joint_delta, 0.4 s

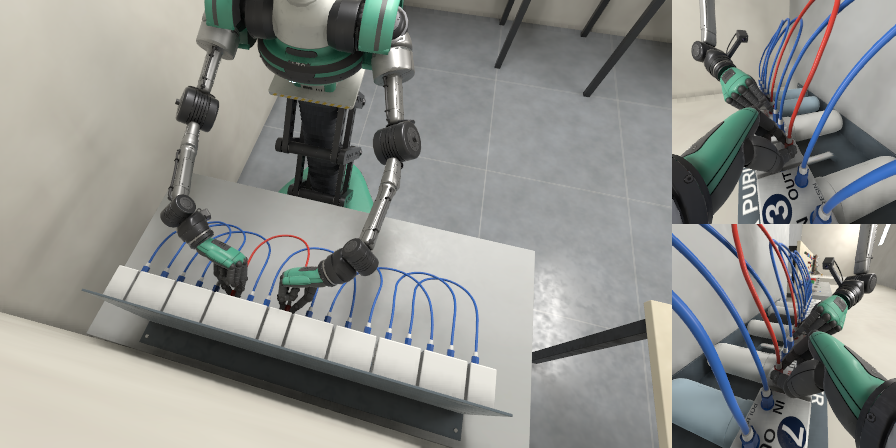R joints 66 6 -39 46 78 -51 -111, 714 14 207, 76 20 -62, -24 97 1, 0, tips 24 39 123, 16 59 126, 7 45 62, -10 43 56, -22 42 51. L joints 65 20 -32 45 87 -64 -124, 716 154 208, 74 -19 -64, 25 97 0, 0, tips 23 -41 123, 16 -62 127, 7 -45 63, -10 -43 56, -22 -42 51. Torso joints 303. Base. Camera 876 329 1022, -43 -14 -89, -26 96 -2

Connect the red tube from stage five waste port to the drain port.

R515482507450508510471500t498516493i503481493m500500500r500500500l500500500 L518484501455500506480500t498485493i503521492m500501500r500500500l500500500 B500500500
